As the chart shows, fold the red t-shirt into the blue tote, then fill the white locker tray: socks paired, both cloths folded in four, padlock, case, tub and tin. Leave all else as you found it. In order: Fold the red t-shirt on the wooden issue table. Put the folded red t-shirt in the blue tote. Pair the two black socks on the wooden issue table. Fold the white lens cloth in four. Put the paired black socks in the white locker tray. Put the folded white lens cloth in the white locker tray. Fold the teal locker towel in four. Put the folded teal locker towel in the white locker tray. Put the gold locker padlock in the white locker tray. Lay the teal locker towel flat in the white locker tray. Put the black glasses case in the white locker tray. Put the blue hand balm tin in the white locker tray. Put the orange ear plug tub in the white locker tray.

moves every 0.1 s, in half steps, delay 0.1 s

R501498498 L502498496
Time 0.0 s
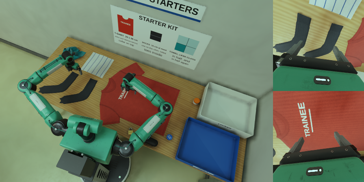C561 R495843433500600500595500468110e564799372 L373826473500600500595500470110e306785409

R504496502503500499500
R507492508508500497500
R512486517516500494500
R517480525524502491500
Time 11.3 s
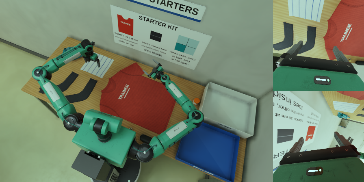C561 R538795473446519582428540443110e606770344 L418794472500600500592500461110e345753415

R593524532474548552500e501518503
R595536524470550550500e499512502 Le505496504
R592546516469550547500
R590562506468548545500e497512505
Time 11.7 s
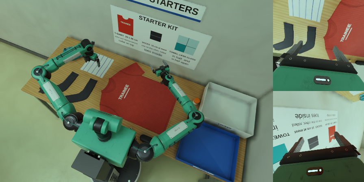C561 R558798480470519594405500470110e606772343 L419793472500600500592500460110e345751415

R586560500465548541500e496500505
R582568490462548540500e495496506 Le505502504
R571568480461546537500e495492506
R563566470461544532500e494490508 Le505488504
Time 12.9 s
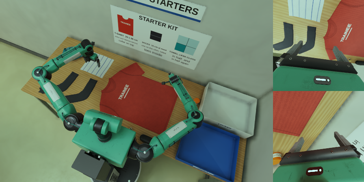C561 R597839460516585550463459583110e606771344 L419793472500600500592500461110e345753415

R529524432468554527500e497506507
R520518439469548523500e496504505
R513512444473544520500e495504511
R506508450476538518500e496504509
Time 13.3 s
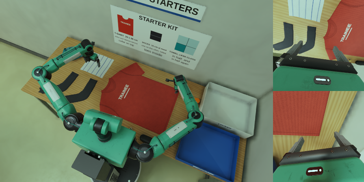C561 R604845446511597522507477597110e606771343 L419793472500600500592500461110e345752415

R504502458480532515500e496504509
R502500463483526512500e497504507
R500498471487520509500e496502509
R499498478489514508500e496500505
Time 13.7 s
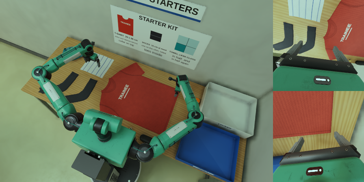C561 R604846437504600506533493594110e606771343 L419793472500600500592500461110e345752415

R500498487493508506500e495500506
R500498491496504503500e496504509
Re497506507
hold
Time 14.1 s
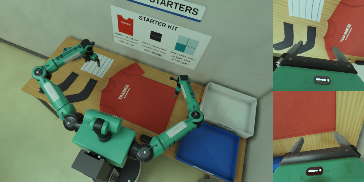C561 R604846434500600500540500592110e606770343 L419793472500600500592500460110e345752415

hold
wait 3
R499500497
hold
hold
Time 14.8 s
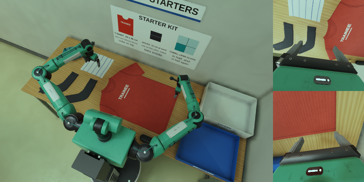C561 R604846434500600500540500592110e606771343 L419793472500600500592500461110e345752415

hold
L506506501500506500500
R499498497500500500495 L512514503500512500495
R501500498 L520526509500522500500
R500502500500500500491 L527534513500530500496
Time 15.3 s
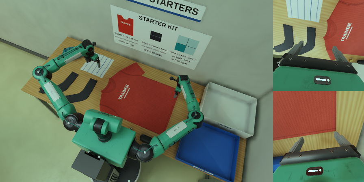C561 R604846434500600500540500592105e606771343 L420796473500600500589500455105e346753416

R499502497 L533538515500532500500
R499502497500500500496 L532540517501532498496
R499502497 L532540517503534499500
R499502497500500500496 L531540514502534501496
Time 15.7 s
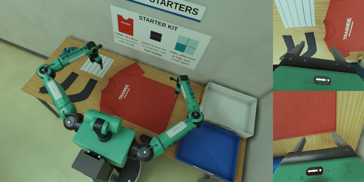C561 R604847434500600500540500592097e606771343 L427804477500600500576500436097e351754420

R501502498 L531540514500534500500e536502523
R501502498500500500496 L532540517500534500496e536506523
R499502497 L532538517501534498500e534510522
R499500497501500498496 L531540514501534498496
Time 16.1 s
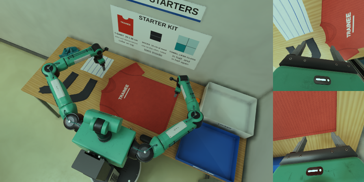C561 R604848434500600500540500592089e606772344 L433813481500600500558500418089e357756425

R499502497 L531540514502534501500
R501500498500500500496 L530540516502532501496
R501502498 L532540517500532500500
R499502497500500500496 L532540517500534500496
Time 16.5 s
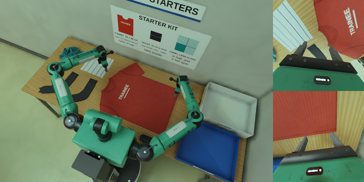C561 R604848434500600500540500592081e606772344 L440822484500600500537500407081e363759429

R499502497 L533542515501534498500
R499502497500500500496 L530540516501534498496
R499502497 L530540516502534501500
R499502497502500501496 L530540516502534501496e544518518
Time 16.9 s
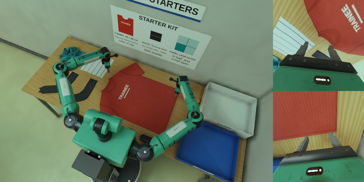C561 R604849434500600500540500592073e606772344 L446831488500600500512500401073e370763433

L531540514501532498500e544518518
R499502497500500500496 L533540515501532498496e545520517
R499502497 L530540516500534500500
R499504497500500500497 L530540516500534500497
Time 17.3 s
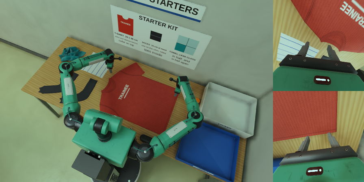C561 R604850434500600500540500592065e606772344 L453840492500600500488500401065e378767436

L530538516501532498500
R499500497 L528538515503532499500
R499500497 L524530511502526501500
L516520508502518501500
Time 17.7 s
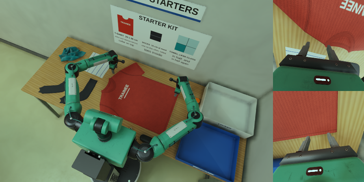C561 R604851434500600500540500592062e606773344 L459848496500600500465500406062e386772438

L507508503
R499498497500500500497 L500500500501502498497
L499496497501500498497
L499498497500500500500
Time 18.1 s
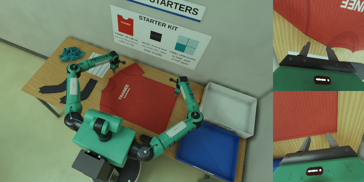C561 R604851434500600500540500592059e606773344 L461850497500600500460500408059e389774439

hold
hold
hold
hold
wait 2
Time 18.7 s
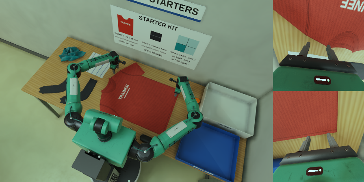C561 R604851434500600500540500592059e606773344 L461850497500600500460500408059e389774439

L497496496
L497494496
hold
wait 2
R499508497 L500510496
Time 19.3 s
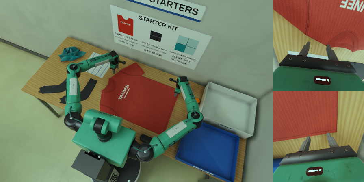C561 R604851434500600500540500592059e606773344 L461850497500600500460500408059e389774439

R500522496 L501522494
R502542492 L504540491e514520502
R503552493 L506554492e519524502
R504558491 L506558492e522528504
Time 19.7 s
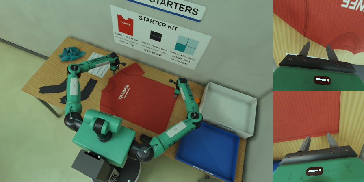C561 R605857434500600500540500592059e606776344 L462856496500600500460500408059e390776439

R502552492 L503552493
R501542494 L502542492
R500530496 L500532496
R499524497 L499524497
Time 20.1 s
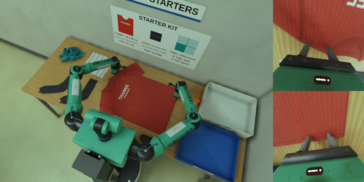C561 R605867433500600500540500592059e606781344 L463867494500600500460500408059e392781439

R499520497e491510515 L499518497
R498514499 L501512498
R498512499 L499510497
R498512499
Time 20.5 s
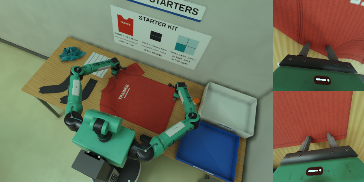C561 R605870432500600500540500592059e605782345 L462870494500600500460500408059e393783439

hold
hold
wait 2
R498508499500500500490 L499506497500500500490
R498504499500500500490 L499504497500500500490
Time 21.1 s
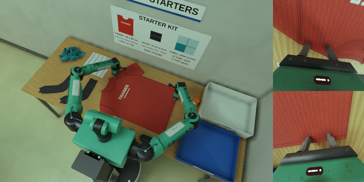C561 R605870432500600499540501592059e604783346 L462870494500600500460500408059e393784439

R498504499503500499490 L498504499500500500490
R499504497 L498504499500500500492
hold
hold
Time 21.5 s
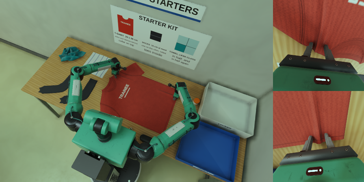C561 R605870432500600500540500592043e605783346 L463870494500600500460500408041e393784439

R499504497500500500497
hold
hold
R501504498500500500493 L498504499500500500491
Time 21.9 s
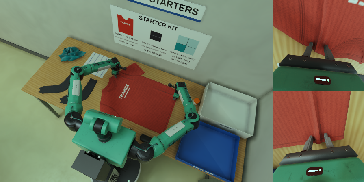C561 R605870432500600500540500592041e605783346 L463870494500600500460500408041e393784439

hold
hold
hold
R501504498501502498490 L499504497500500500492
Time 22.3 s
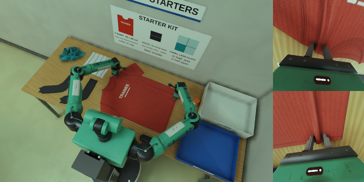C561 R605870432500600500539500592034e605783346 L463870494500600500460500408033e393784439

R501504498501502498490
R499504497500500500500
hold
R501504498500500500492 L498504499500500500490
L496504498500500500490
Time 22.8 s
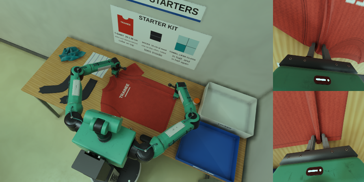C561 R605870432500600500540500592024e605783345 L463870494500600500460500408025e393784439

hold
hold
R499504497500500500492 L498504499500500500494
hold
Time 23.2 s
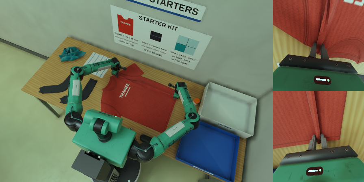C561 R605870432500600500540500592017e605783346 L463870494500600500460500408015e393784439

R499504497500500500495 L498504499502500501495
hold
hold
hold
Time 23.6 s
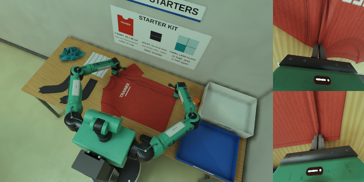C561 R605870432500600500540500592004e605783345 L463870494500600501460501408004e393784439

hold
R501496498 L496496498
R501486498 L498486499
R501470498 L497472501
R501454498 L497456501
R503448499 L497448501e502472501
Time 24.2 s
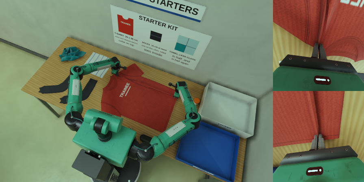C561 R606867433500600500540500592004e605781345 L463867495500600501460501408004e392782439

R503446504503500499500 L498446504
R505438509505500498500 L499440511503500499500
R505430513508500497500e500468500 L504430515508500497500
R506422516510500493500e499460497 L505422518511500496500
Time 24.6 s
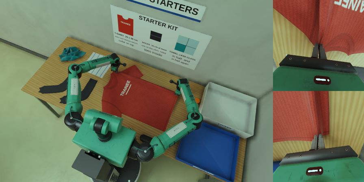C561 R607855434500600502540498592004e606777343 L463855497501600502460502408004e391776439

R505418518511500494500e498462499 L505418518511500494500
R506416520511500494500 L506418520513500495500
R508416521513500495500 L508416521513500495500
R508418521514500493500 L506418520513500495500
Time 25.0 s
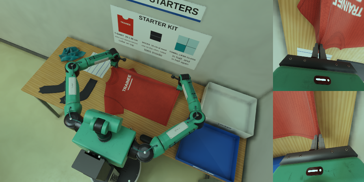C561 R608838439504599510540489591004e607768341 L464838501504599511460512409004e388769439

R507418519513500495500 L505418522511500494500e501464494
R506416520511500494500e491466505 L506416520514500493500
R508414521512500492500e490466507 L506416520514500493500
R507414523514500493500e490468507 L505418522514500493500
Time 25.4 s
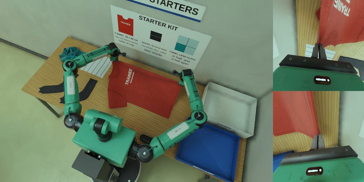C561 R610821443508598519539479590004e607762340 L466821506509598520461522411004e387761437

R507418523516500494500e492474503 L506420525514500493500
R508418526517500492500e490474507 L510418527516500494500
R509418528518500491500e489478510 L511418529519500493500
R509418528519500491500e489476510 L510416531519500491500
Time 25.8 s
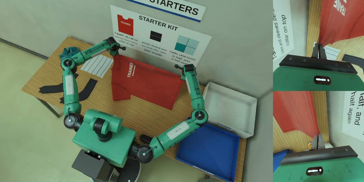C561 R611804449513595530538468587003e606755339 L468804511513595530462532413004e387755436

R511418529519500493500e486476511 L508418530519500491500
R509416528519500493500e485476513 L509416528519500493500
R509416528519500491500e486480516 L511418529519500493500
R509418528518500491500e483478512 L511418529519500493500
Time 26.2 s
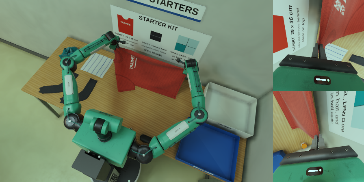C561 R614788456518589542536455582003e604749340 L470787518518589542464545418004e388749435

R511418529518500491500e481478518 L509418528519500491500
R509418528519500493500e482482520 L509416528519500491500
R509418528519500493500e480482519 L509418528518500491500
R508420526519500491500e481480518 L510418527519500493500
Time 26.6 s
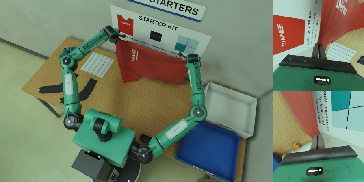C561 R616771462522582552533443575003e601744342 L472771525523582553467557425004e390744434

R508424526519500491500e480480519 L508422526519500493500
R509424524519502491500 L506424525519500491500
R506426525519502491500 L506426525519500491500
R504428524519500491500 L506428525519498491500
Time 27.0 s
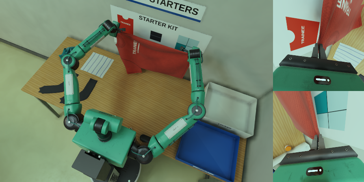C561 R618755468527573562529432567003e597740344 L474755530527573562470568433004e394740433

R507426523519500491500 L506428525519498491500
R507428523519500491500 L507428523519500491500
R508432521518500491500 L505430522519500491500
R504444515514500493500 L503444517516500494500
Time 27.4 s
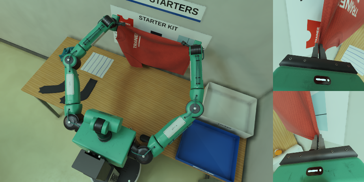C561 R619741474531563571525422558003e594737347 L476741536531563571475578442004e398737432

R502462510511500496500 L504460511511500496500
R503480504e485494513 L500478504
R500492500e489496510 L498490499504500497500e512496499
L499498497503500499500e507498499
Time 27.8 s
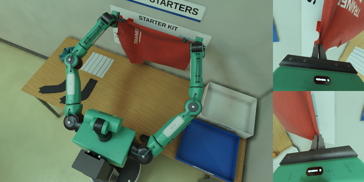C561 R620734477532558575523418553003e591735348 L476734539533558575477582447004e401736432

hold
L498498495
hold
hold
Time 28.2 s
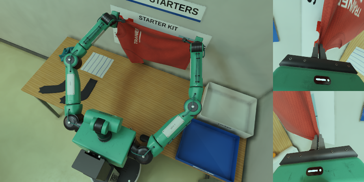C561 R620734477532558575523418553003e591735348 L476734539533557575477582448004e400735431

hold
hold
hold
hold
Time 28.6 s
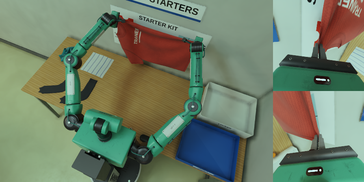C561 R620734477532558575523418553003e591735349 L476734539533557575477582448004e400735431

hold
hold
hold
hold
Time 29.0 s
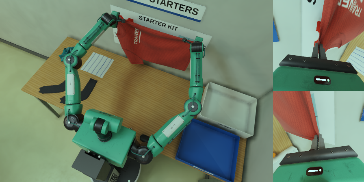C561 R620734477532558575523418553003e591735349 L476734539533557575477582448004e400735431

hold
hold
hold
hold
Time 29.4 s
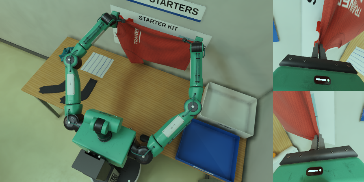C561 R620734477532558575523418553003e591735349 L476734539533557575477582448004e400735431

hold
hold
hold
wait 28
R495504487 L495506487500500500500
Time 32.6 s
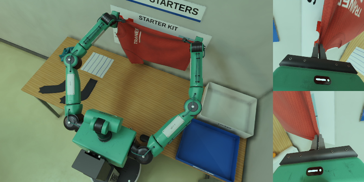C561 R620734477532558575523418553003e591735348 L476734539533557575477582448004e400735431

R489512475 L489514475497500501500
R484522459497500501500 L481524460
R478532448495500502500 L478530448497500501500
R475538440495500502500 L474538442495500502500
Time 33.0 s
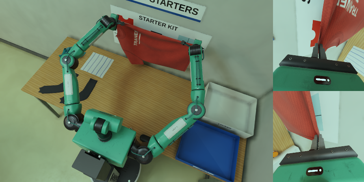C561 R618738471532559574523419554003e595735343 L474738533532558575477581447004e394736431

R475540440495500502500 L474542442494500504500
R477544441494500504500e530508454 L474548442494500504500e447510491
R474548442494500504500e527508455 L475552440495500502500e447512491
R473552439495500502500e527512455 L473554439493500501500e448516489
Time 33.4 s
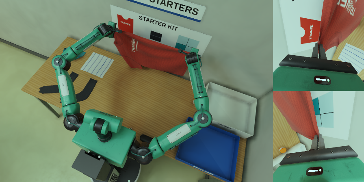C561 R613747459531562572525422557003e603737332 L469747522531562572475579444004e380738429

R473554439495500502500 L471554438493500501500e451518491
R476554438495500502500 L473554439495500502500
R474552437495500502500 L474554437494500504500
R474554437495500502500 L473554439494500504500
